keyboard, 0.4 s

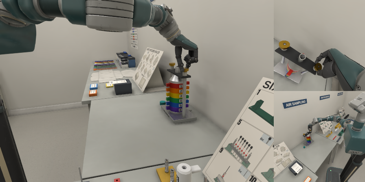R 189 147 726, 0 100 0, 98 0 19, 7, tips 3 30 125, 27 60 126, 6 46 82, -10 40 74, -22 40 66. Base. Camera 388, -2 31 95, 100 5 0

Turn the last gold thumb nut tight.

> x7 thumb 3 1 -3 index -3 1 -1
